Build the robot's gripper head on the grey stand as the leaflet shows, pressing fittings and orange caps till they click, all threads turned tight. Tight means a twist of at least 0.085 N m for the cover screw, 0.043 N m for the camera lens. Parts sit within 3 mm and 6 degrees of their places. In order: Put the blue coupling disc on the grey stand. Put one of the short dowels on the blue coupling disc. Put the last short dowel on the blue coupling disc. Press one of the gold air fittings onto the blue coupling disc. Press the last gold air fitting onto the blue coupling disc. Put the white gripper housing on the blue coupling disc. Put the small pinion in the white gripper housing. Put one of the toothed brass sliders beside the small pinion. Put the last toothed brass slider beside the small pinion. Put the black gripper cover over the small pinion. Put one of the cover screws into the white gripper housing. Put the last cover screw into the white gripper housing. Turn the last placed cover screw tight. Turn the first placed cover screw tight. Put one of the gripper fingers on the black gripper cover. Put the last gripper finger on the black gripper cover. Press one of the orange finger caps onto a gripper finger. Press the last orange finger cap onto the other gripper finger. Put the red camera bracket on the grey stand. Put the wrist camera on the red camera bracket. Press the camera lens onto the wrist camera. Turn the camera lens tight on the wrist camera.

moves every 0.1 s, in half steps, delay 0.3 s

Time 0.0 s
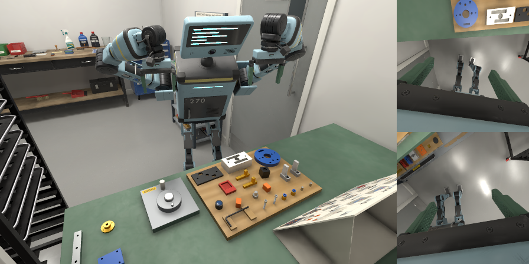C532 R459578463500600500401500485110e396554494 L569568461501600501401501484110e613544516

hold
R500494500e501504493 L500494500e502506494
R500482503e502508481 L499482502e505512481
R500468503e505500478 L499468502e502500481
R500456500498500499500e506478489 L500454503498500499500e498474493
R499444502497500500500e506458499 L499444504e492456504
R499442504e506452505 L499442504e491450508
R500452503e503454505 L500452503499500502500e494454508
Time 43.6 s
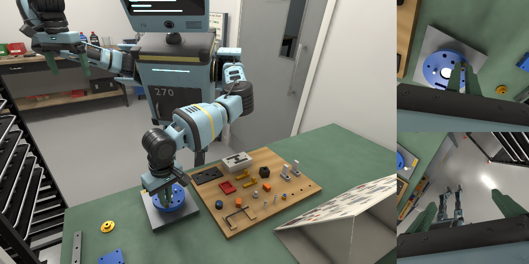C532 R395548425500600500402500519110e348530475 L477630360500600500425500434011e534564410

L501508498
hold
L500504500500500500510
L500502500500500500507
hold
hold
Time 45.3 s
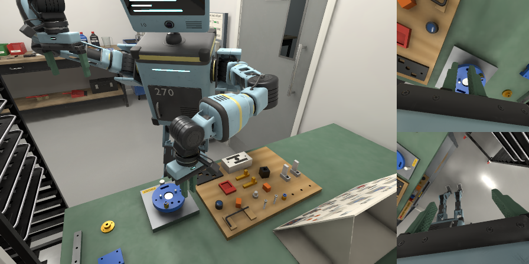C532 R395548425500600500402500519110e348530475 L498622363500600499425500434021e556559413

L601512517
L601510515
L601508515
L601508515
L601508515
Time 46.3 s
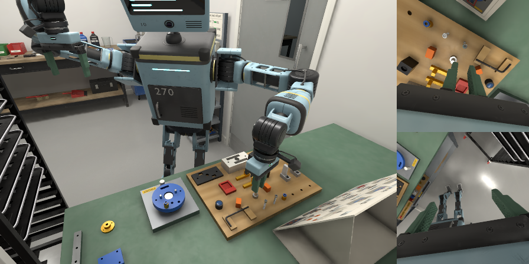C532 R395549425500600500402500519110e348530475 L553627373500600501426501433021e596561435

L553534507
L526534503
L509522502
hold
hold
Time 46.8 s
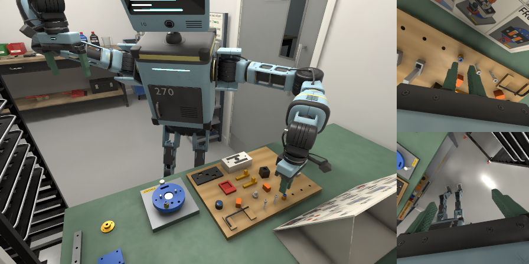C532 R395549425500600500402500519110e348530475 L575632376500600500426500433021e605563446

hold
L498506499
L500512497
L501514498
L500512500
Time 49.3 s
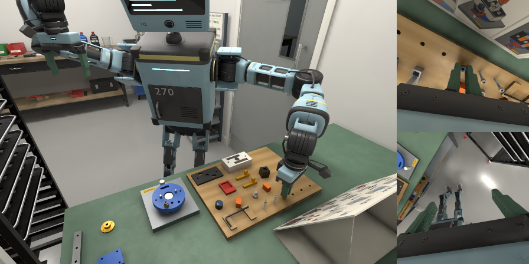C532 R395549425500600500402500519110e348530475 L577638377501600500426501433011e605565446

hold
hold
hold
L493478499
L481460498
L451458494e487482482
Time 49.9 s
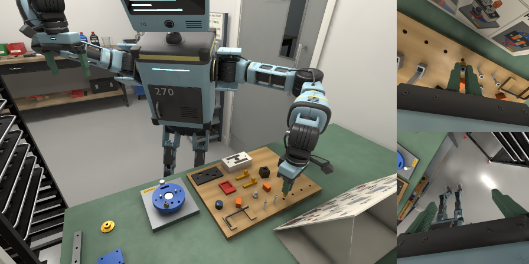C532 R395549425500600500402500519110e348530475 L577634377501600500426501433011e605564446

L421466490e474480466
L404476489
L399484488502502501500
L401492489
L399494488
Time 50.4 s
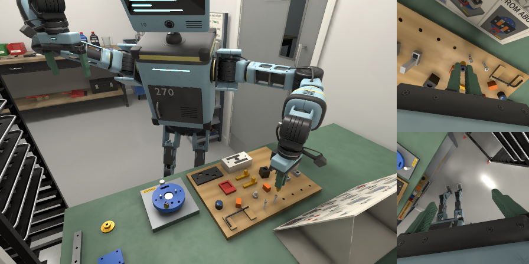C532 R395549425500600500402500519110e348530475 L567626375501600500426501433011e602560442

L399494488
L402494488e440490454
L400492487e435488456
L399492488e430492456
L399494488500502500500
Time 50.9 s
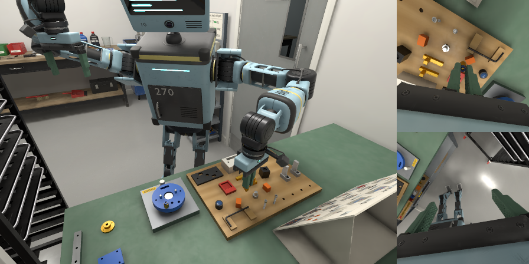C532 R395549425500600500402500519110e348530475 L539623372501600501426501433011e589559429

L399494488
L399496488
L402498488
L408504490
L418512490
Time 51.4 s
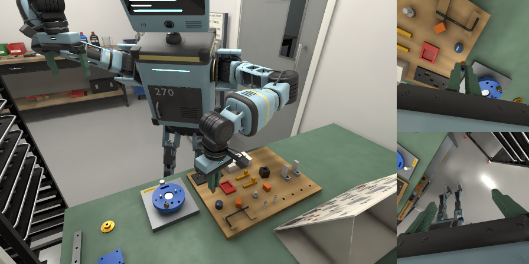C532 R395548425500600500402500519110e348530475 L512621368501600501425501434011e569557417

L439520492
L465524495
L486518499
hold
L500500500
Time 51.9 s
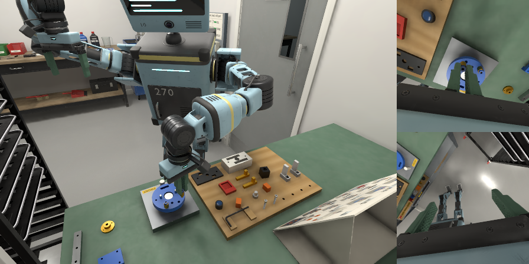C532 R394549425500600500402500519110e348530475 L490622365501600501425501434011e548560411

hold
hold
L500504500
L500508500500498500500
L500510500
L500508500
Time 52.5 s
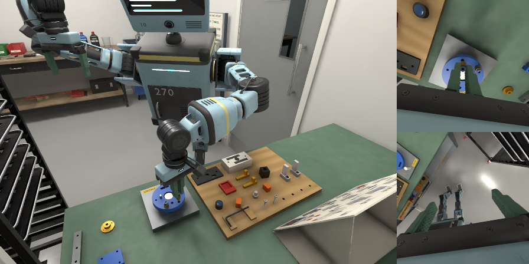C532 R394549425500600500402500519110e348530475 L487625364501600501425501434011e546561411

L500508500
L502508501
L502510501
L500510500
L500510500
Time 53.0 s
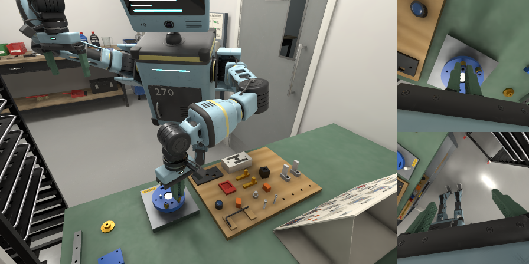C532 R395549425500600500402500519110e348530475 L487628364501600501426501433011e546562411

L500508500
L500506500
hold
hold
L500510500
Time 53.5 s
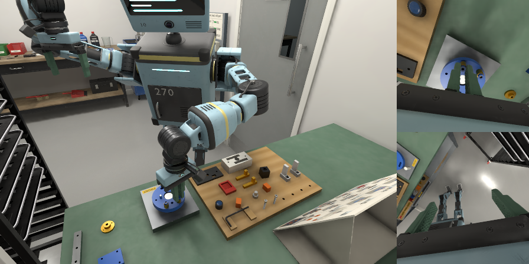C532 R394549425500600500402500519110e348530475 L487630364501600501426501433011e546563411

L500516500
L500520500
L500524500
L500526500
L500522500
L500514500
L500506500e500494500
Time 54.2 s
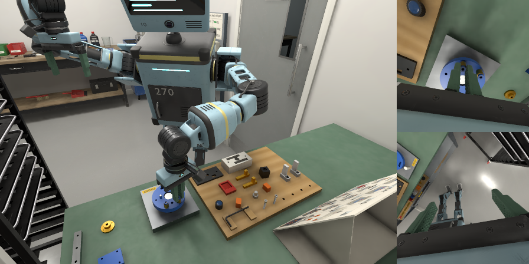C532 R395549425500600500402500519110e348530475 L487630364501600500426501433011e546564411

L500498500
L500492500
hold
L500492500
hold
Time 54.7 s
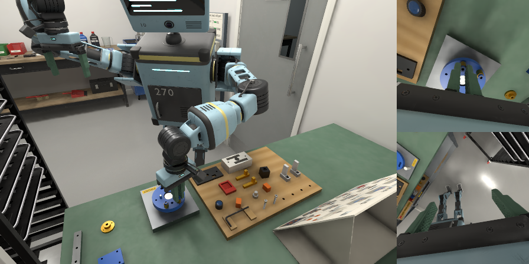C532 R394549425500600500402500519110e348530475 L487630364501600501426501433011e546563411

hold
hold
L501504498
L501508498
L501508498
L500504500500500500510
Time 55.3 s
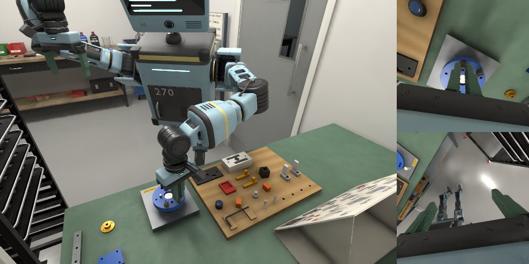C532 R394548425500600500402500519110e348530475 L487630365501600501425501433011e546562411

L500504500500500500507
hold
L500500500
L500496500
L500478503500496500500
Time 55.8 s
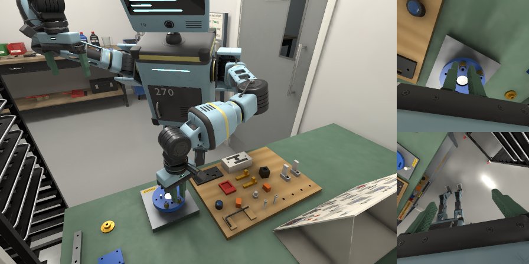C532 R395549425500600500402500519110e348530475 L487631364501600501426501433018e546563411

L505460507500490500500
L524460524500482500500
L545470544500472500540
L555484552500466500540
L559494555502466501540
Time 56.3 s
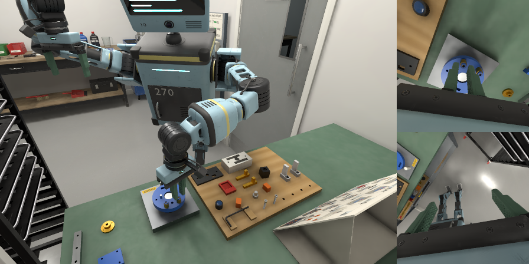C532 R394548425500600500402500519110e348530475 L487626365500600500428501431018e547560411

L559502558503466500528
L556504558503466500500
L556504558503466500500
L559506558501468498500e565494534
L559506558500468500500e564494539
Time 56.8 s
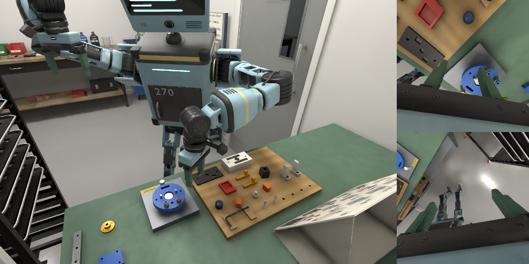C532 R395549425500600500402500519110e348530475 L501622379500600500452500413067e567557416

L557506556502466501500
L557506556503466500500
L557506556501468498500
L556506555500468500500
L557508556502466501500
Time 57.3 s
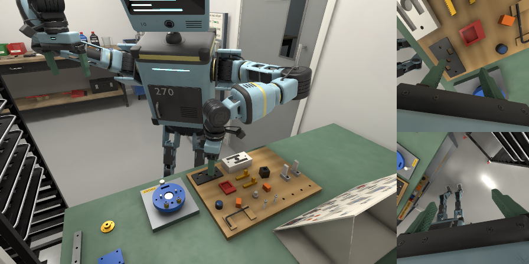C532 R395548425500600500402500519110e348530475 L517623395500600500482500402067e586556427

L557510556503466500500
L556514555501468498500
L548518549501468498500
L540522540501468498500
L527526527500466500500
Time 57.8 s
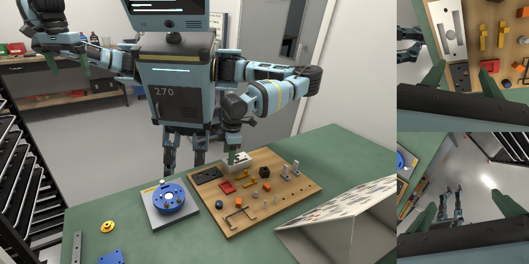C532 R395549425500600500402500519110e348530475 L531625409499600500511500401067e602559442

L514524514502468501500
L506514505502482501500
L502504501500494500500
hold
L498500499
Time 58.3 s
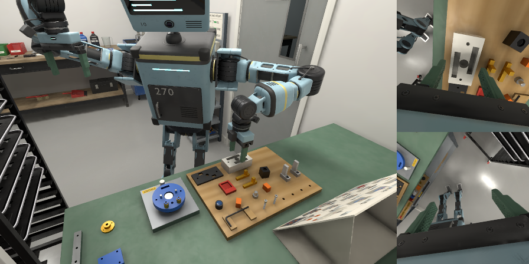C532 R395548425500600500402500519110e348530475 L541631420500600500541500409067e610563453

L498502499
L500508497500500497500
L501516496
L501526496e493498489
L501530498
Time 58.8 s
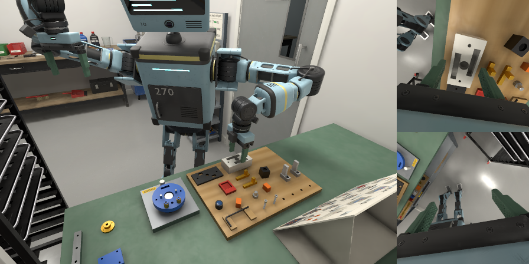C532 R394549425500600500402500519110e348530475 L542632420500600501546501411067e610563453

R500500500 L498520499
L500510500
L500504500
hold
L500500500498500499460
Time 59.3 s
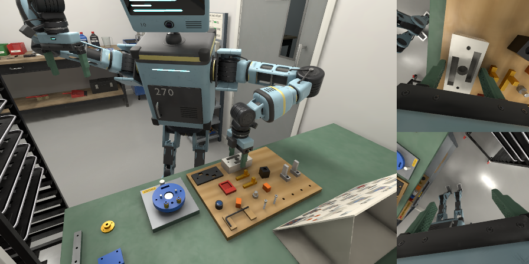C532 R395549425500600500402500519110e348530475 L542638420501600500546500411067e608564451

L500500500498500499460
L500500500500500500460
L500500500500500500490
L500500500500500500490
L500496500500500500490
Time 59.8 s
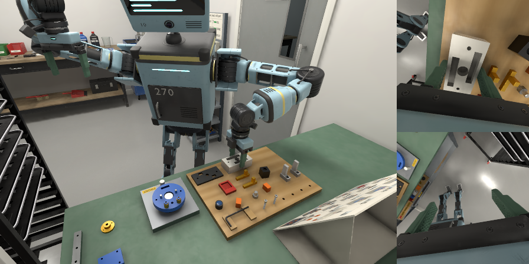C532 R395549425500600500402500519110e348530475 L542639420501600500546499411058e608564451

L500490500
L500484500
L500482500
L500486500
L500486500
hold
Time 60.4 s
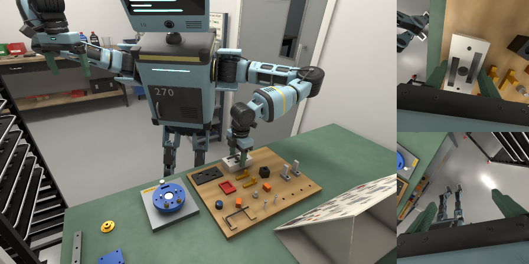C532 R395549425500600500402500519110e348530475 L542637420501600500546499411058e609563451

hold
hold
L486480492
L472462480
L452458464
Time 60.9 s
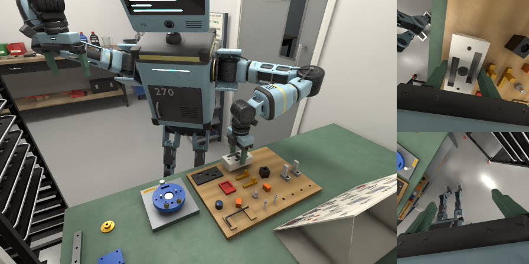C532 R395549425500600500402500519110e348530475 L542635420501600500546499411058e609563452

L432464453
L420470443
L420474440500502500500e428478427
L420478440e423480433
L420480443e420486440
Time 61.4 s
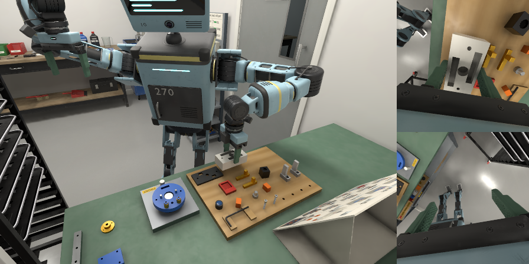C532 R395549425500600500402500519110e348530475 L532628412501600500546499411058e601560441

L420482443e419486448
L420482440
L420480440499500502500
L418480442
L420482440
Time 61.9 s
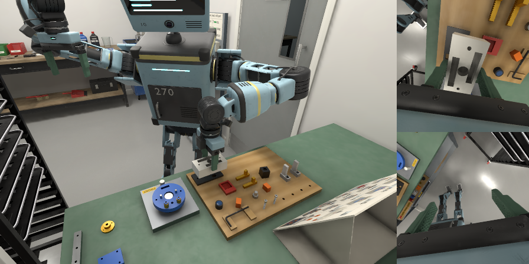C532 R395548425500600500402500519110e348530475 L510623396502600501545500411058e580555423

L420486440
L424494444
L434504452
L455516466
L477524481
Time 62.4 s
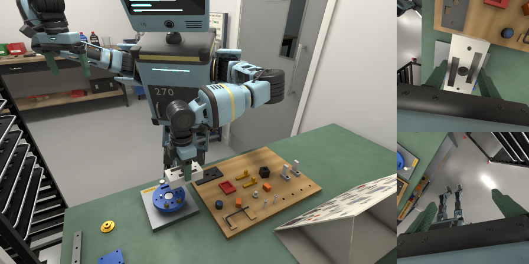C532 R395549425500600500402500519110e348530475 L488619379501600501546500411058e555555413

L493518492
hold
hold
L502496501
hold
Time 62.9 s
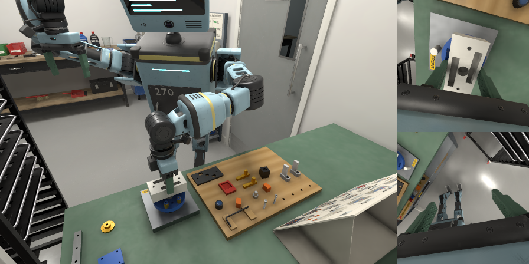C532 R394549425500600500402500519110e348530475 L477623371501600501545500411058e542559411

hold
L502500501
L503504500500502500500
L502506501
L502504501
L500504500
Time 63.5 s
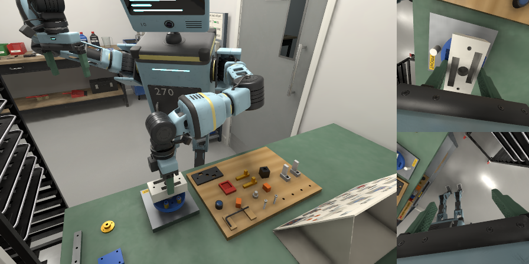C532 R395549425500600500402500519110e348530475 L477624371501600500545500411058e542559411

L500506500
L499506502
L500506500
L500508500
L502510501
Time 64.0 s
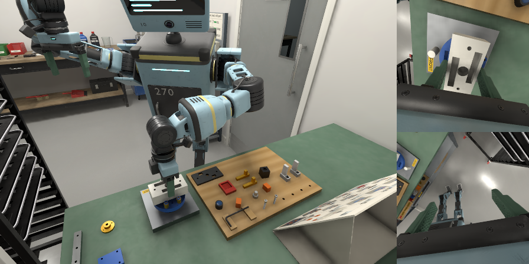C532 R394549425500600500402500519110e348530475 L478626371501600500545500411058e542560410

L499508502
L500504500
hold
L500500500500500500500
hold
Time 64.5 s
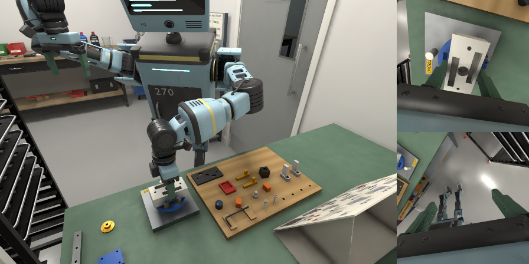C532 R395549425500600500402500519110e348530475 L478629371501600500545500411058e542562410

hold
L500504500500500500510
L500504500500500500506
hold
hold
L500496500
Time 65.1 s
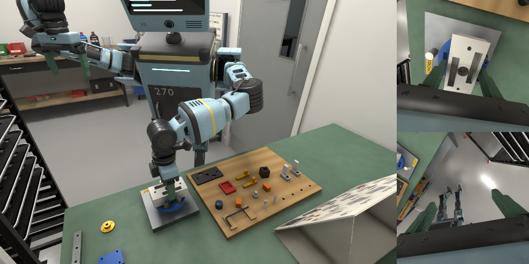C532 R394549425500600500402500519110e348530475 L478629371501600500545500411068e542562410

L500476500
L507456501
L537452504e539466506
L570462505500500500460
L593480506500500500460
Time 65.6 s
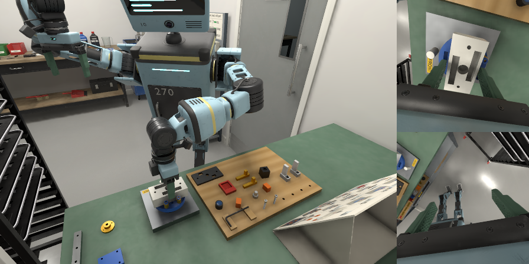C532 R394549425500600500402500519110e348530475 L478626371501600500545499411064e542561410

L601498509502500501460
L602506507500500500473
L599510508
L601512509
L602512507
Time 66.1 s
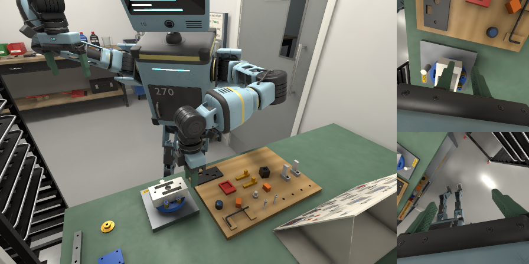C532 R395549425500600500402500519110e348530475 L499620373500600500545500411027e560556414

L602512507e571502539
L602514507503498500500e566502543
L599514508e562506545
L597518507
L592530507
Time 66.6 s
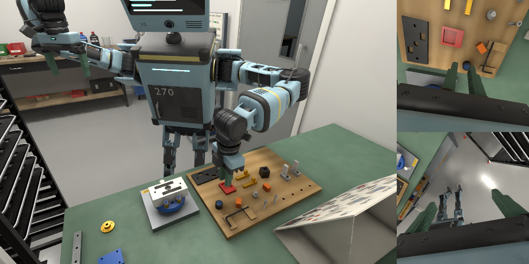C532 R395549425500600500402500519110e348530475 L527623376501600500545499411021e582557424

L579532504
L550538505498500499500
L522538502
L506522499
hold
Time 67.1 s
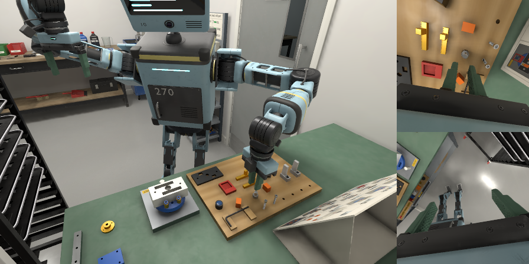C532 R395549425500600500402500519110e348530475 L551630378500600501546500411021e597561436

L500500500
hold
L500502500
L500508503
L500516503500502500500
L500524503
L500526500
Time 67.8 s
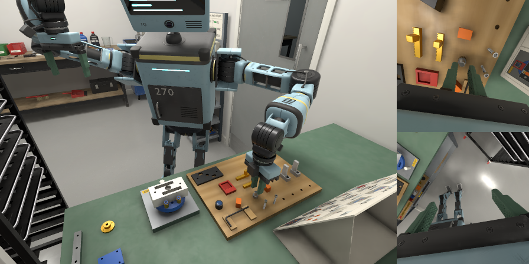C532 R395549425500600500402500519110e348530475 L553635378501600500545500411021e598563437

L500518500
L500510500
hold
hold
L500500500500500500479
